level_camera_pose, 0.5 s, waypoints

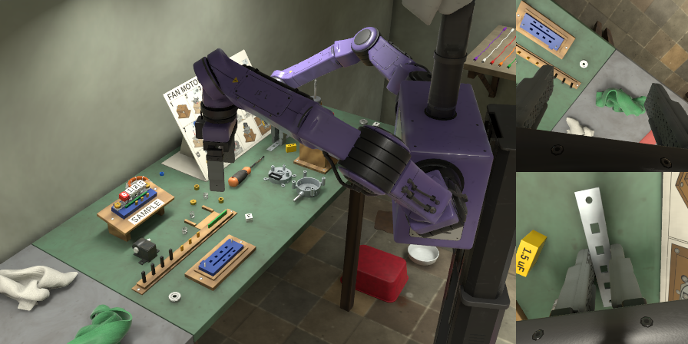R 61 1082 1829, 0 100 0, -83 0 56, 19. L -78 677 1025, 0 100 0, -15 0 -99, 94. Base. Camera 1916, -1 55 83, 100 1 0
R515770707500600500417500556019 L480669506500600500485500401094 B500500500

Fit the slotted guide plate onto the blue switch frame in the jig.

R512752695500600500417500556000 L481669506 B500500501
